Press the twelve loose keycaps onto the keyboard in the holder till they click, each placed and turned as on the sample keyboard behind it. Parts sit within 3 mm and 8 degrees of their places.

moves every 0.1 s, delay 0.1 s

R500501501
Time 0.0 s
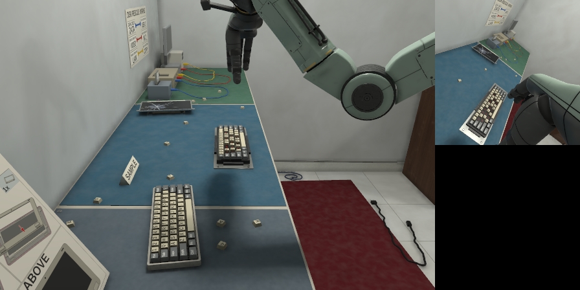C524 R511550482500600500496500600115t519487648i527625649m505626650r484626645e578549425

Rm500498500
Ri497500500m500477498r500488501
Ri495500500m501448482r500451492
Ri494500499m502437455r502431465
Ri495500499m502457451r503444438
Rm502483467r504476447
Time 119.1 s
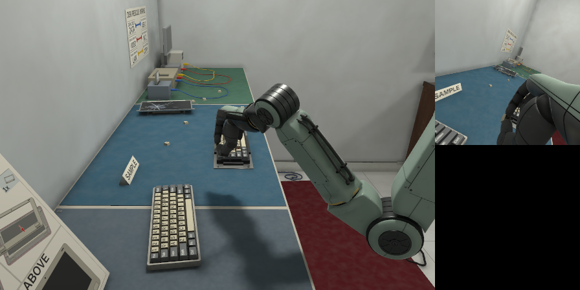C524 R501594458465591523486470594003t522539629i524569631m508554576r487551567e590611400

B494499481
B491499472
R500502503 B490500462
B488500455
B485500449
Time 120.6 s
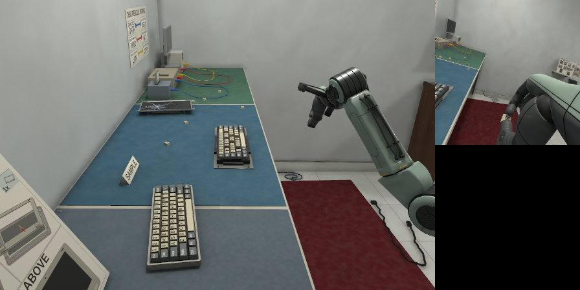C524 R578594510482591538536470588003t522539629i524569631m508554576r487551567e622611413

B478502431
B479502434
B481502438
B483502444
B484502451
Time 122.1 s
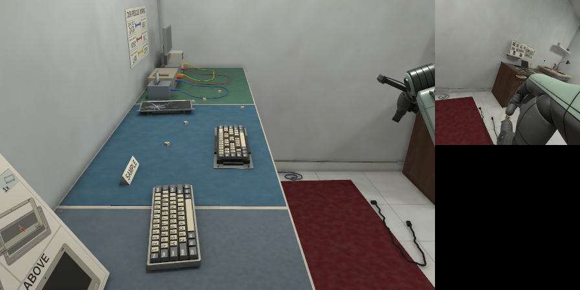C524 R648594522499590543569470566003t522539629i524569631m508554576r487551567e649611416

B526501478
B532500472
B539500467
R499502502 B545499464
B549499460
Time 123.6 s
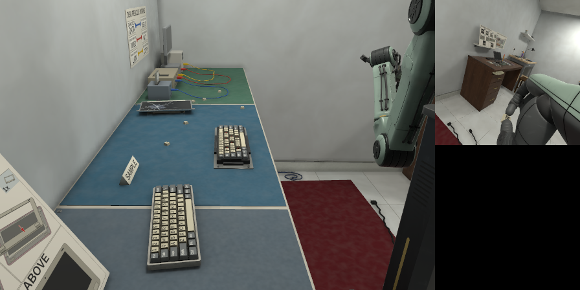C524 R676593589517590539591470530003t522539629i524569631m508554576r487551567e632611488

B552497459
B548497463
B543498469
B538498474
B532498477
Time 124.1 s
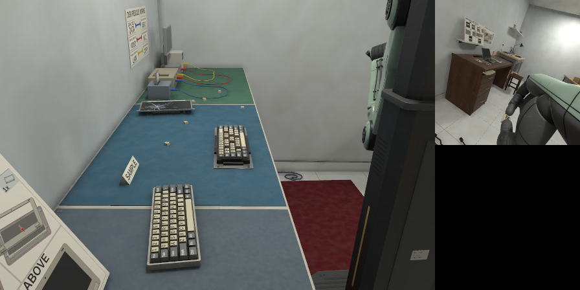C524 R693594610523591536594470515003t522539629i524569631m508554576r487551567e634611520

B526499482
R500501500 B519499489
B512499492
hold
hold
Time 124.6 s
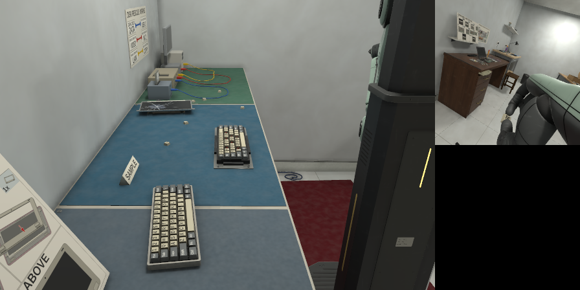C524 R699594617525591534595470511003t522539629i524569631m508554576r487551567e636611529

hold
hold
hold
R490498506499497499500 B500500500
R479495511498493497500t499506498
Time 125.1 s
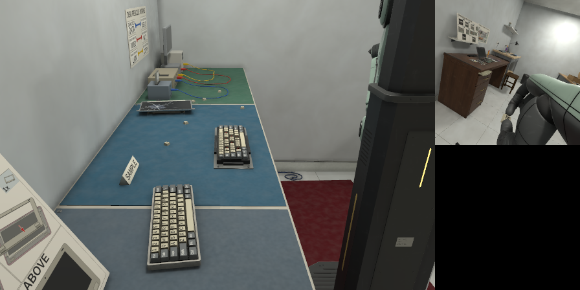C524 R697594618524591535594470513003t522539629i524569631m508554576r487551567e635611529

R465495518497487495500
R452498523496482495500
R445499523496480495500
R444500520496480496500
R444501517497479498500
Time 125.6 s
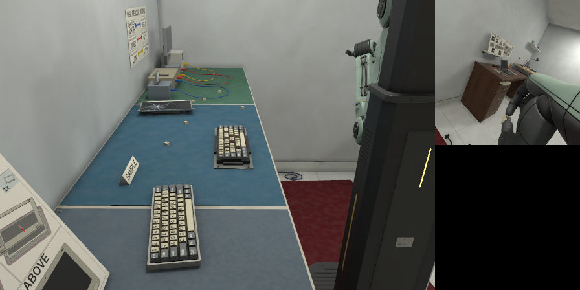C524 R674592628523591535584463540002t520540629i524569631m508554576r487551567e631611529

R443502514498479499500
R442502511499478500500
R442502508500477501500t502506497i501494497
R442503504500477502500
R442504501500478502500
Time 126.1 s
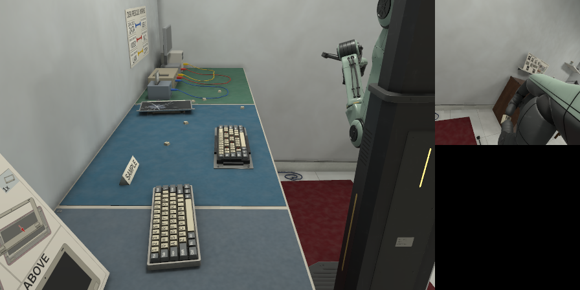C524 R638592634508591540557463573003t521539629i524569631m508554576r487551567e627612524

R442504498500478502500
R441503496500478501500
R441504492501477499500
R442505489501478498500
R443504486501478498500
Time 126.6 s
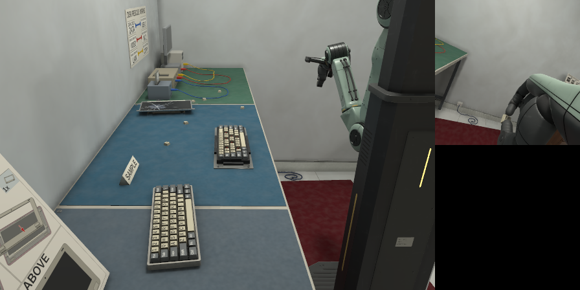C524 R605594630494591540522462590003t521539629i524569631m508554576r487551567e626613518

R443504483500478499500
R445505480500478499500
R446506477501478498500
R447506474501478498500
R449506471501477498500
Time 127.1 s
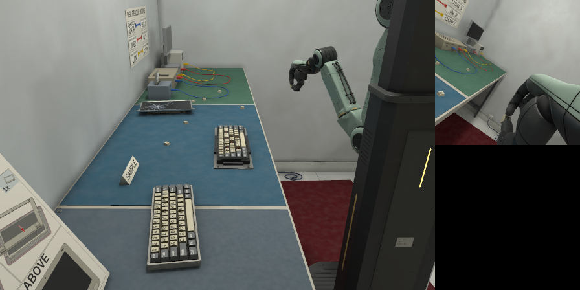C524 R574596618483591537482460590003t521539629i524569631m508554576r487551567e626613514

R451506468501477498500
R452507466501478498500
R454507463499478497500
R455507461497477496500
R457507459496477494500
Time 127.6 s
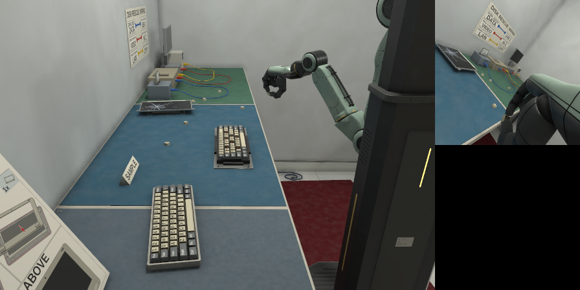C524 R548599597476593528444463574003t521539629i524569631m508554576r487551567e626613512

R459508457494477492500
R462508455493477491500
R464509454493477490500
R467510452493477489500
R470511449493477489500
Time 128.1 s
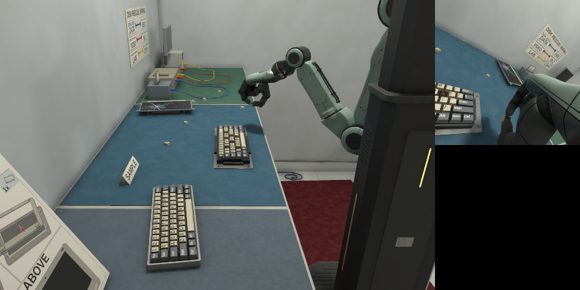C524 R530603574485598512415481549003t521539629i524569631m508554576r487551567e618613518

R473512448493477490500
R476514448495477491500
R481517451496479494500
R486519458497482496500
R492517472498488498500
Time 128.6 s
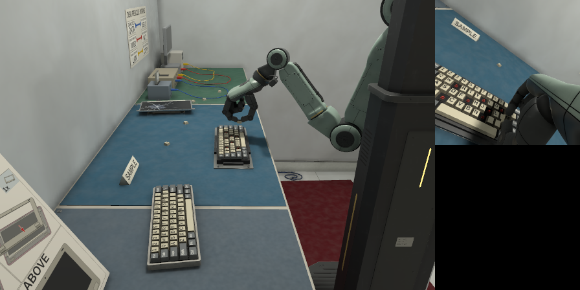C524 R518611546499600501401499511003t521539629i524569631m508554576r487551567e608611519

R496515485499494500500
R499510494
hold
hold
hold
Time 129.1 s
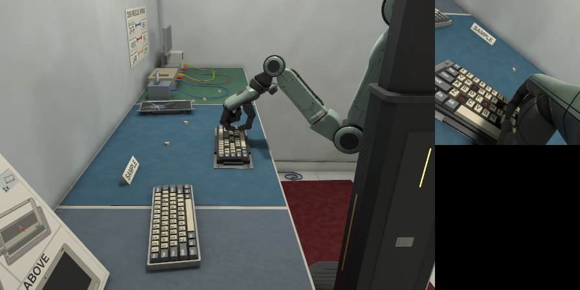C524 R516615539500600501400500503003t521539629i524569631m508554576r487551567e609611517

hold
hold
hold
R499501501
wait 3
R500507499t502506497i501495498
R501513499t502505497i501496498
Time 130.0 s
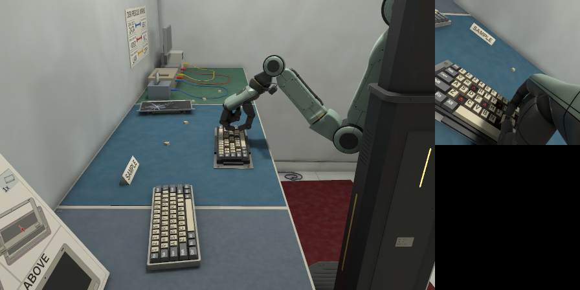C524 R516615540500600500400500503003t521539629i524569631m508554576r487551567e610611517

R501513500
R500510500t501505498m500500501r500500501
R500508500m500500502
R500505500t500504498r500500502
Rm500500502r500499502
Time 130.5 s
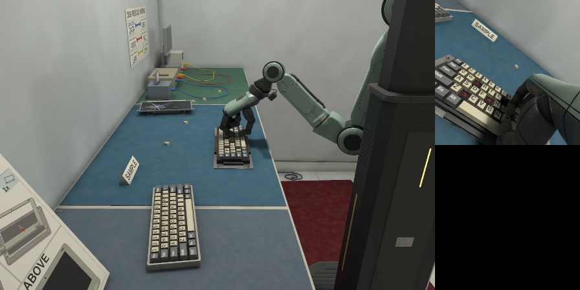C524 R516621540500600500400500503003t523539629i525569631m508554577r487551568e613612516

Ri500497499
R500502500
hold
Rt500503499i500498499
Rt500501500i500499500
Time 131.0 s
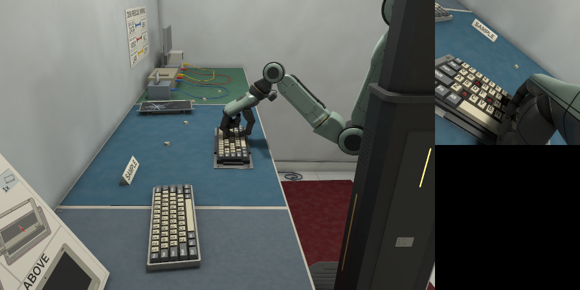C524 R516621539500600500400500503003t522539629i524568631m508553579r487550570e613612516

Rt500499500i500501500
R501502500
Rt500499500i500502500
Rt500498500
Rt500497500i499502500
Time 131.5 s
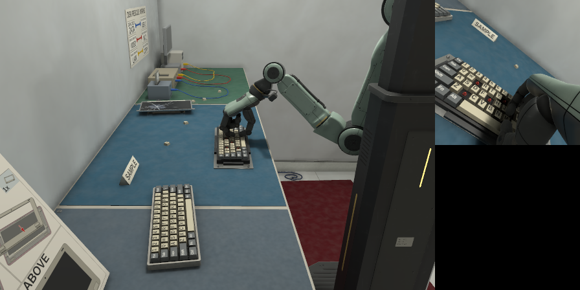C524 R516621539500600500400500503004t522538629i524569630m508554579r487550570e613612515

hold
Ri499502501
hold
R501501500i500502501
R501499500
R500497500t500501500
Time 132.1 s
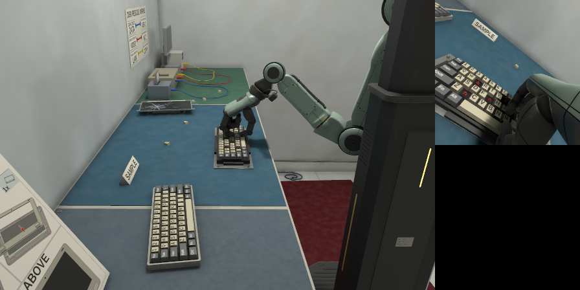C524 R516621539500600500400500503007t522536629i524571630m508554579r487550570e613612515

Rt500502500i500502500m500499503r500499502
Rt500503500i500501500m500499506r500499506
R500500500m500500507r500499507
Rt500502500m500500506r500499506
Ri500498500m500500505r500499504
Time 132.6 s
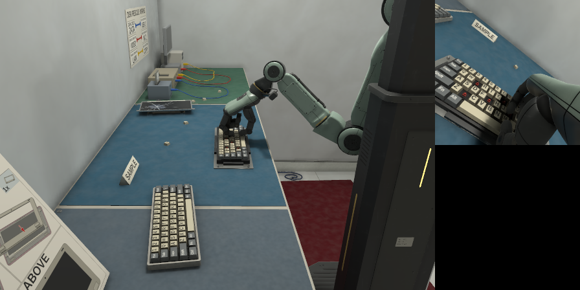C524 R516620539500600500400500503005t522538629i524573631m508553585r487549576e612612516

R501501501t500504500i500495500
R502501502t500504500i500495500r500500501
R502501502t500504500i501495500
R502501502t500504500i501495500
Rt500504500i501495500
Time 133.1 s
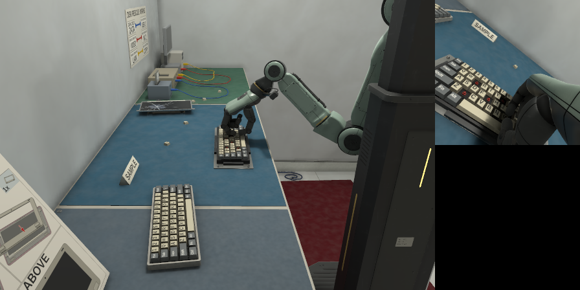C524 R517619540500600500400500503000t522543629i525568631m508552589r487548580e613612516

Rt500504499i500496499
R500502500t500505499
R500503500t500500499
R500505500t500502498i500496498m500500499r500500499
R500507500t500501499i500497499m500500496r500500497
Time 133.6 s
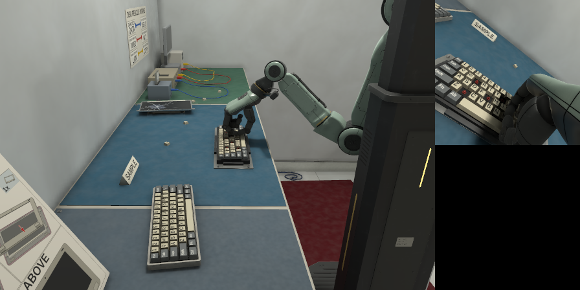C524 R517620540500600500400500503000t522547629i525564631m508552589r487548580e613612516

R500508500r500500496
R501510499500501500500i500498500m500500496
R502512499t500503499i500498500m500500497r500501497
R502514499t501505498i501496499m500500496r500501497
R501514499m500500496r500500497
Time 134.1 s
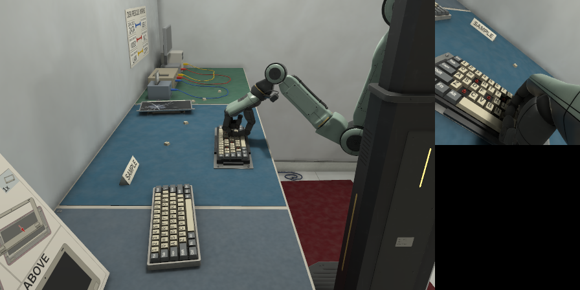C524 R517621540498600500400498504000t522547627i525562629m508553583r487549574e615612515

R502514499m500500496r500501497
Rm500500496r500501497
Rr500501497
R502512499500500498500m500501498
R502503499t500500501i499501501m500500502r500500501
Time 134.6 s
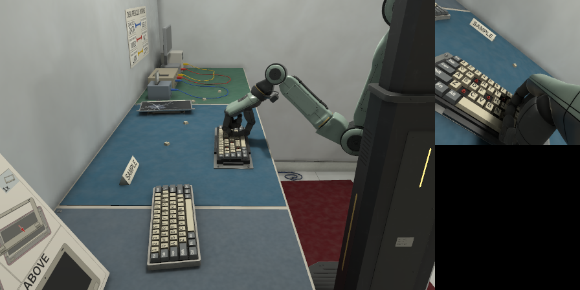C524 R517621541498600500400498504000t522548627i526562628m508553577r487550569e614612515

R501491499t500493502i498510502m500500507r500499506
R497479502500498500500t500488503i498515502m500498510r500499507
R492471507501496503500t500489501i498512501m500500505r500499507
R484472516505494511500m500500503r500499505
R476477523508491519500t500498499m500501504
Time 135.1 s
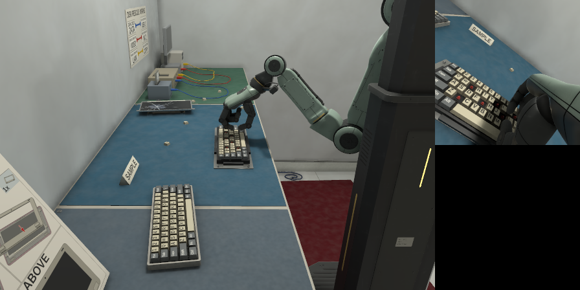C524 R515613542497600501400497502007t522537630i524576631m508552586r487549577e609611518

R473484527511489523500i500501500
R472489528512489523500
R468494531511489515500
R464497535509488506500
R462499537508488501500
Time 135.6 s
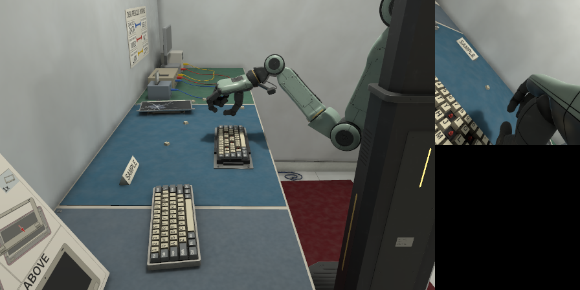C524 R498604557462591514409465478011t522535629i523578631m508553590r487548580e607610522

R463502537508489499500
R466503536506489496500
R468504534504490493500
R470508531503491492500
R473512528502491493500
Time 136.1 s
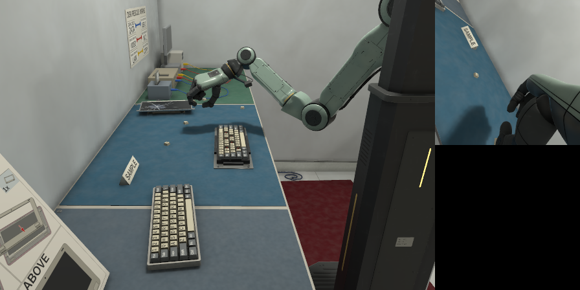C524 R478604577463592516415474455011t522535629i523578631m508553590r487548580e585598540

R480512523501493495500
R488512515501496497500
R495511507
hold
hold
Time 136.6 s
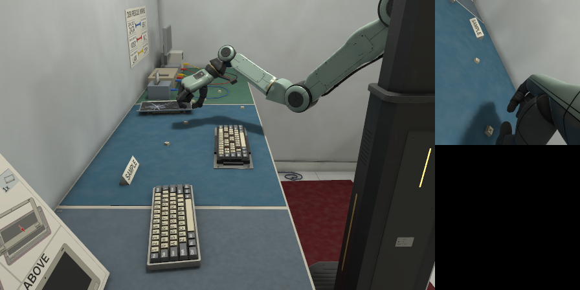C524 R469610587470594515418482445011t522535629i523578631m508553590r487548580e574587550

hold
hold
R494509503498500495500
R490516506495500490500
R489516506493500488500
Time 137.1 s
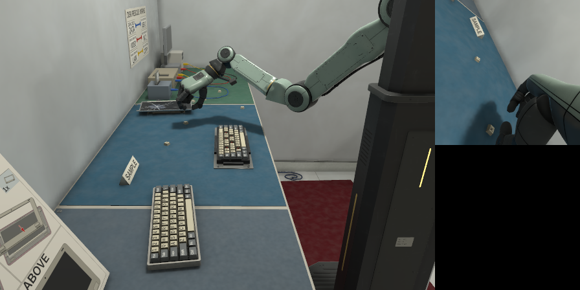C524 R468612587472595514418484445011t522535629i523578631m508553590r487548580e573586551

R491515505493500487500
R494514504494500488500
R496514503495500490500
R497515503496500491500
R498515502498500495500
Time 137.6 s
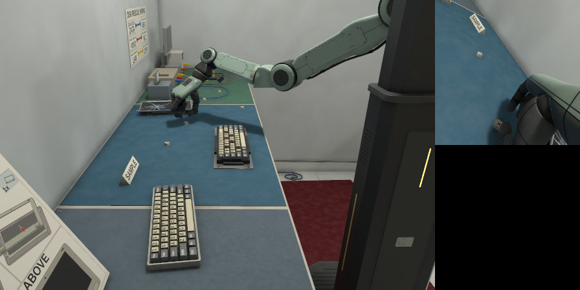C524 R465620589495600502416497446011t522535629i523578631m508553590r487548580e560569559

R500515501
R501512500
R500507500
R500504500500500500500
hold
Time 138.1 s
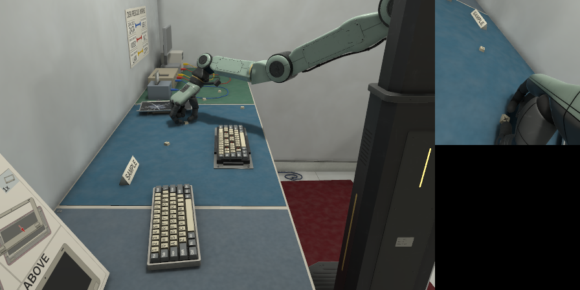C524 R465627590500600500416500446011t522535629i523578631m508553590r487548580e557563560

hold
hold
Rt500501500i500498500
Rt500505500i501495500
Ri501495500
Ri501495500
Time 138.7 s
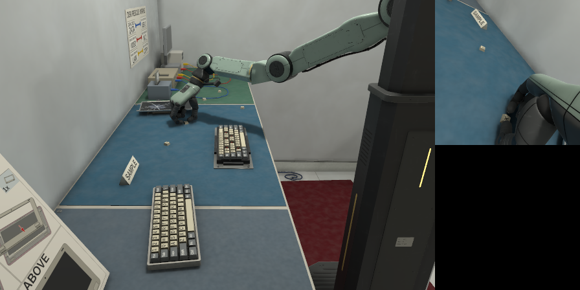C524 R465627590500600500416500446006t522538629i524574631m508553590r487548580e557563560

Ri500495500
Rt500501500i500495500
Rt500502500i501494500
Rt500500499i500498499m500500499
Rt501503498i501497497m500500496r500501497
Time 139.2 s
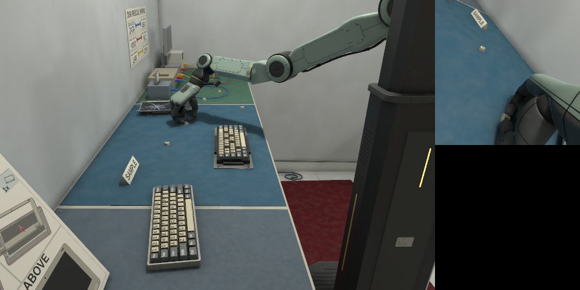C524 R465627590500600500416500446002t522539629i525569632m508553590r487548580e557563560

Rt501505497i501496496r500500496
R500500500m500500496
R500498500t500506498i500494498m500500496r500500497
R499494500m500500496r500500497
R500487500i501494498m500500496r500500497
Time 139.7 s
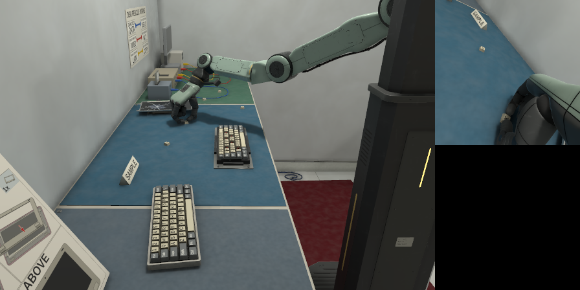C524 R465625590500600500416500446002t522539629i524569631m508553583r487549574e557563560

R500481500m500500496r500501497
R500487500m500500496r500501497
hold
Rm500501497r500501497
hold
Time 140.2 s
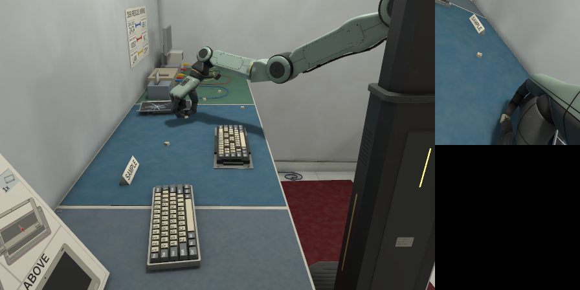C524 R465620590500600500416500446003t522539629i524569631m508553577r487550570e557564560

hold
R500498500t501507497r500502499
R500493500e500491500
R500487500e500484500
R500482500e500480500
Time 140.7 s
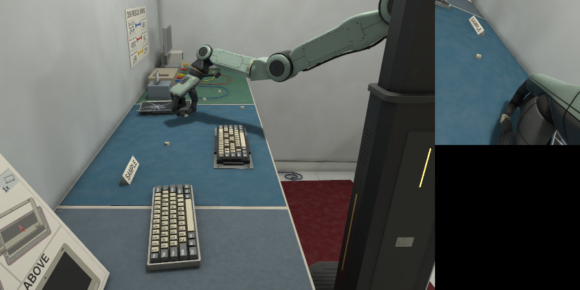C524 R464616590500600500416500446003t522539629i524569632m508554576r487552567e557560560

R501479500e500479500
R500474500e499478500
R500477500e499479500
R500480500e499479500
R500482500e499478500
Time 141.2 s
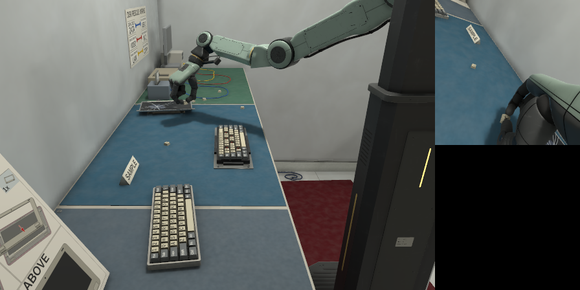C524 R465603589500600500416500446003t522539629i524569632m508554576r487552567e557549560

R500481501e499478500
R500480500e499479500
R500480500e500479500
R500481500e499478500
R500480500e499478500
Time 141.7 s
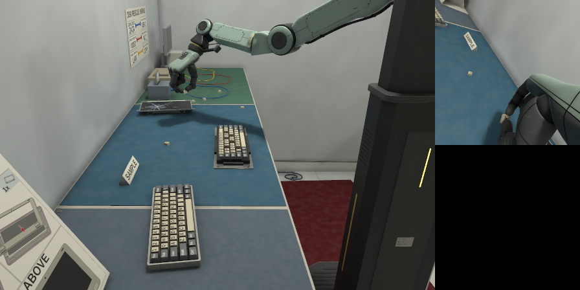C524 R465592590500600500416500446003t522539629i524569632m508554576r487552567e557537560

R500480500e500479500
R500481500e500479500
R500481500e499479500
R500481500e499479500
R500482500e500479500
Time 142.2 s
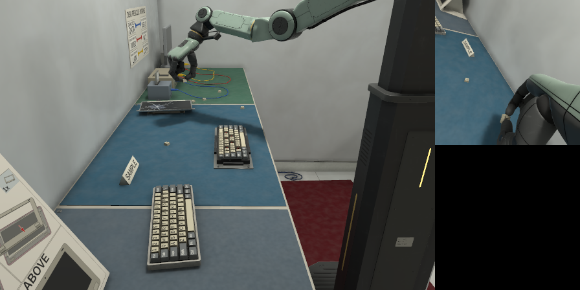C524 R465581590500600500416500446003t522539629i524569632m508554576r487552567e557528560

R500485500e500479500
R500489500e500482500
R500495501
hold
hold
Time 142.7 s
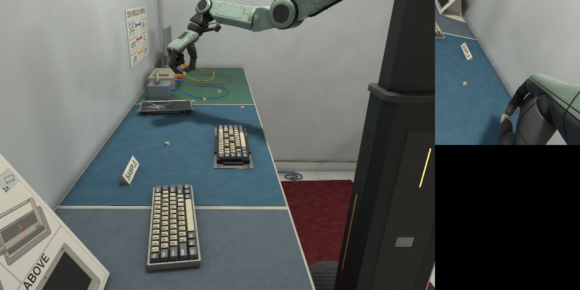C524 R465575590500600500416500446003t522539629i524569632m508554576r487552567e557518560

R500500500
hold
hold
R502504497500502500500
R504509492501506501500
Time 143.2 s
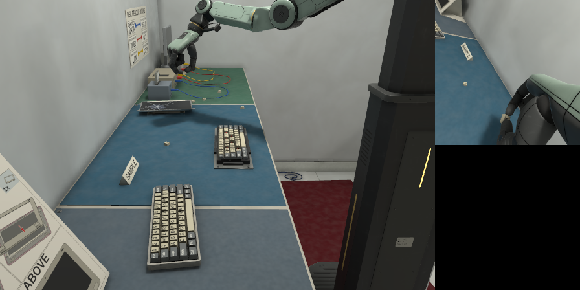C524 R465575589500600500415500447003t522539629i524569632m508554576r487552567e557519560

R506510488501509502500
R507509486501510504500
R508507485502510505500
R509507484502511506500
R510508484502512508500
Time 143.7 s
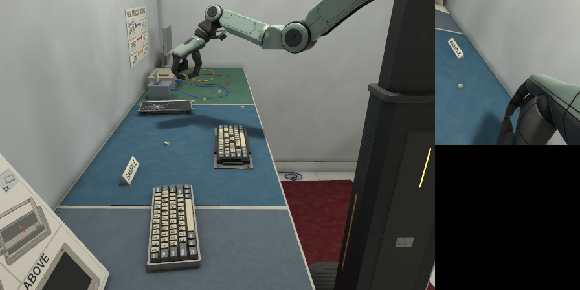C524 R469579582492600503407494465003t522539629i524569632m508554576r487552567e570540548

R511509482502513510500
R512509480502514512500
R513509479502514513500
R515509478501516514500
R515510476499517514500
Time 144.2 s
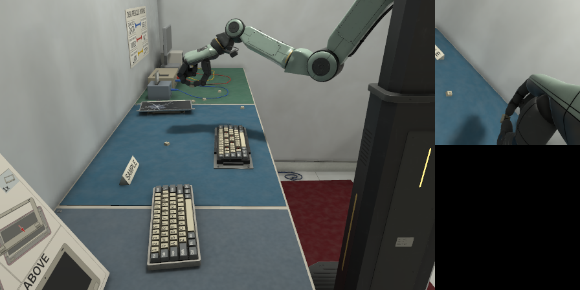C524 R474583573474596510404475488003t522539629i524569632m508554576r487552567e587556534

R516511475498517514500
R516510475496517511500
R517510475493518509500
R516510476492518506500
R514510477492516504500
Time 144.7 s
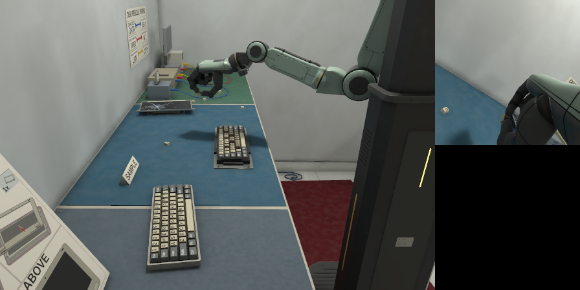C524 R484588558459590514414457526003t522539629i524569632m508554576r487552567e613567515

R513509479492515503500
R514509479491516502500
R514509479491516501500
R515510478491516501500
R516510477490517502500
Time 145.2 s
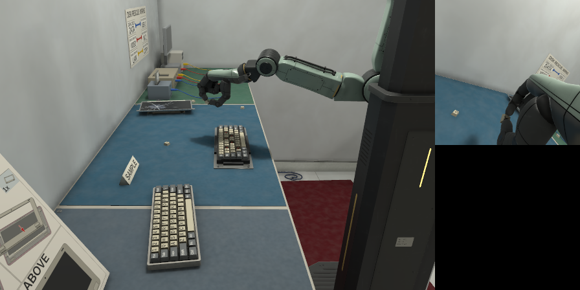C524 R492592546459591511429460558003t522539629i524569632m508554576r487552567e623568510

R518511476489519501500
R520513473487522498500
R521514473487524494500
R518513475488523490500
R516514477489520486500
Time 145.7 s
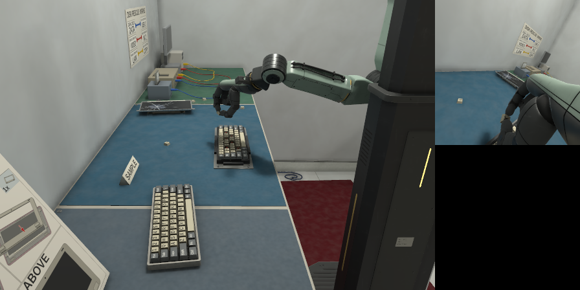C524 R504598532468594507458479589003t522539629i524569632m508554576r487552567e623568508

R516516477490521484500
R518517475491523482500
R519521474493524483500
R519525475495523486500
R516526481497518490500
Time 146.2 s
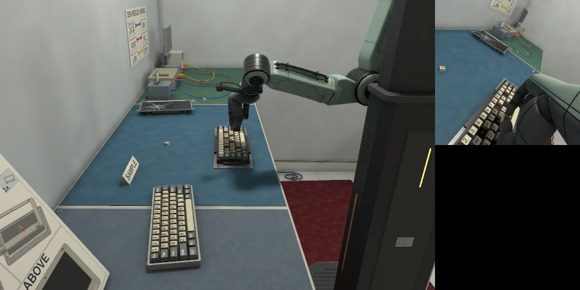C524 R514608520493600502494498600003t522539629i524569632m508554576r487552567e609567505

R509522489498511495500
R504515496
Rt502506497
R500502499499500499500
R500501499
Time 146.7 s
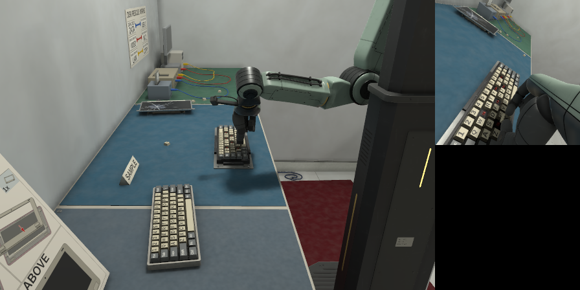C524 R518615516500600501508499600003t523539629i524569632m508554576r487552567e604565503

hold
R500505500t501505498i501495497
R499510500500498500500
R499512500500497500500r500499500
R500511499t500504498i501496498m500500501r500499501
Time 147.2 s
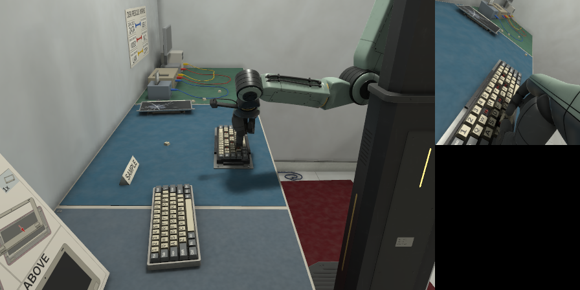C524 R518618515500600500506500600003t524539629i524569631m508554576r487552567e604565503

R500509499m500500502
R500507500r500499502
Ri500497498
Rm500499501
hold
